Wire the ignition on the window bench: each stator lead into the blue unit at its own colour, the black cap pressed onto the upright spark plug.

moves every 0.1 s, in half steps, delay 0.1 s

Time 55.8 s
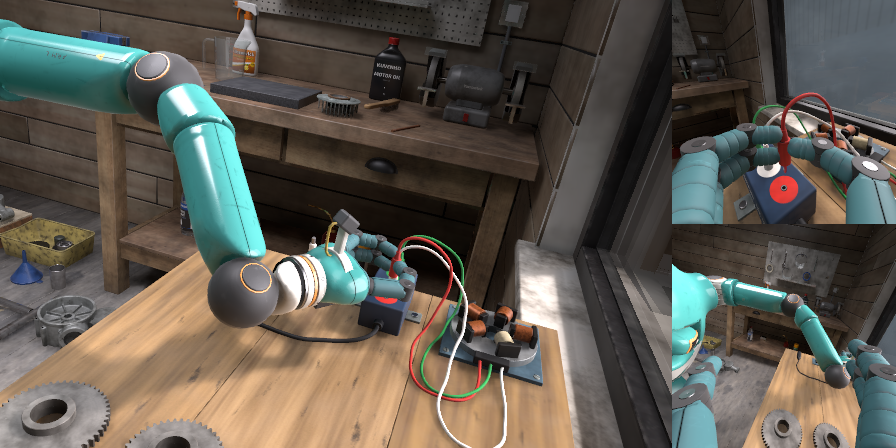C523 R433536317513508599596474490126t500425646i512574647m488574647e366577255 L533578396578507562561511422004t500511628i512490629m488490630e452535413

L500514502
L499528504
L498530502
L500524500
L500520500
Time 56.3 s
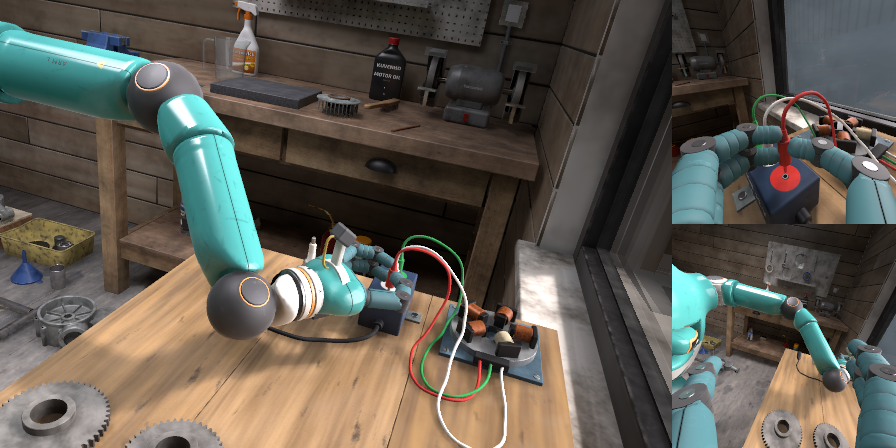C523 R433536317513508599596474490126t500425646i512574647m488574647e366578255 L533583396578507562561511422004t500511628i512490629m488490630e452539412

L500516500
L500514500
hold
hold
L500504500
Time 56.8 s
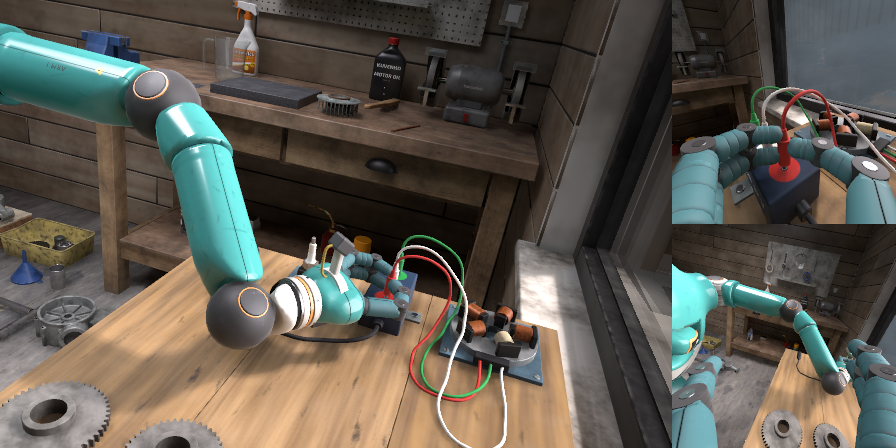C523 R433536317513508599596474490126t500425646i512574647m488574647e366578255 L533585396578507562561511422004t500511628i512490629m488490630e452540412

L500506500
L500514498t500485490i500512494m500515492
L500526498
L500534498
L500538498
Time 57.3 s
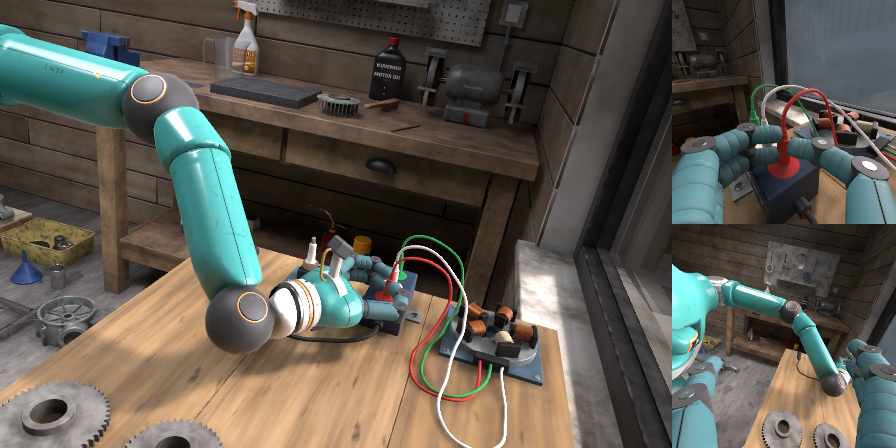C523 R432536317513508599596473490126t500425646i512574647m488574647e366577255 L533586396578507563562511422004t500511628i512490629m488489631e452542411

L500534500
hold
L504504499500500502500
hold
hold
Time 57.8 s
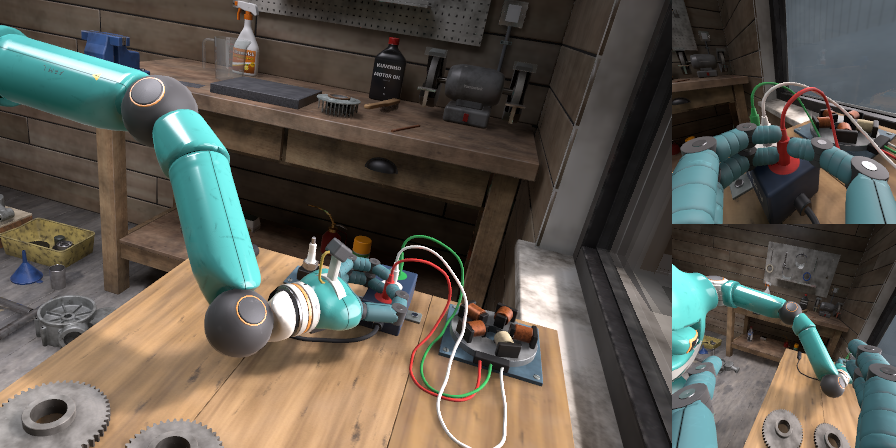C523 R432536317513508599596474490126t500425646i512574647m488574647e366578255 L533587396578506563562510422004t500511628i512490630m488489631e451543411

hold
L504506499
L504504499500500500500
L504502499
L504498499
hold
L504498499
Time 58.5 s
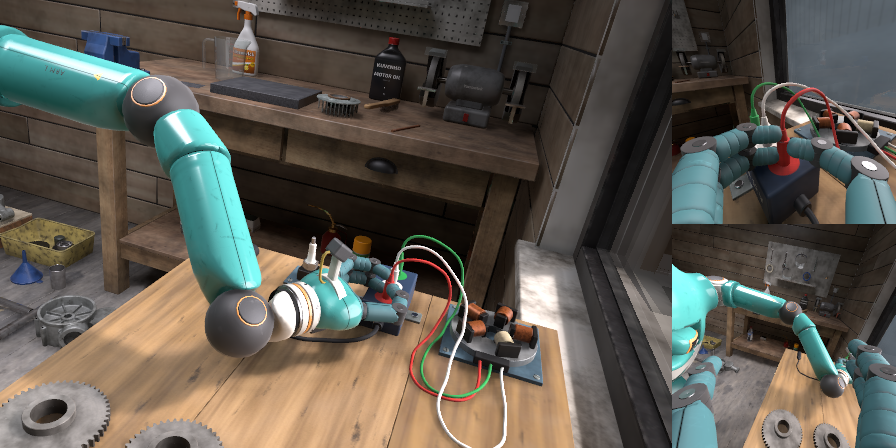C523 R433536317513508599596474490126t500425646i512574647m488574647e366578255 L533586396578506563562511422004t500511628i512490630m488489631e451542411

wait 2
Lt500487491i500511494m500514492
Lt500495496i500504497m500506496
Lt500505500i500495500m500496499
Lt500508502i500492501m500493500
L502498500t500509502i500492501m500493500
Lm500494500
Lt500502500i500498500m500498500
hold
